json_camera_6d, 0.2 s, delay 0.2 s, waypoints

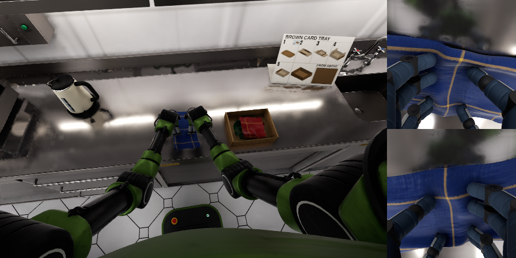R -19 -8 1032, -14 51 85, 10 86 -50, 36, tips 0 -27 145, 12 26 146, -12 26 146. L -94 1 1027, 15 48 86, -17 -85 50, 35, tips 0 26 145, 12 -26 146, -12 -25 146. Base. Camera 917, 0 -48 -88
{"right": {"position": [-0.019, -0.008, 1.032], "rotation": [0.986, -0.017, 0.169, 0.101, 0.857, -0.505], "gripper": 0.036, "thumb": [0.000, -0.027, 0.145], "index": [0.012, 0.026, 0.146], "middle": [-0.012, 0.026, 0.146]}, "left": {"position": [-0.094, 0.001, 1.027], "rotation": [-0.975, 0.220, 0.042, -0.170, -0.848, 0.502], "gripper": 0.035, "thumb": [0.000, 0.026, 0.145], "index": [0.012, -0.026, 0.146], "middle": [-0.012, -0.025, 0.146]}, "base": [0.000, 0.000, 0.000]}

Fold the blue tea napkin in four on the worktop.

{"right": {"position": [-0.019, -0.004, 1.035], "rotation": [0.984, -0.016, 0.179, 0.105, 0.859, -0.502], "gripper": 0.023, "thumb": [0.000, -0.021, 0.145], "index": [0.012, 0.019, 0.146], "middle": [-0.012, 0.020, 0.146]}, "left": {"position": [-0.094, 0.004, 1.030], "rotation": [-0.972, 0.234, 0.037, -0.183, -0.843, 0.506], "gripper": 0.021, "thumb": [0.000, 0.019, 0.145], "index": [0.012, -0.020, 0.146], "middle": [-0.012, -0.017, 0.147]}, "base": [0.000, -0.001, 0.000]}
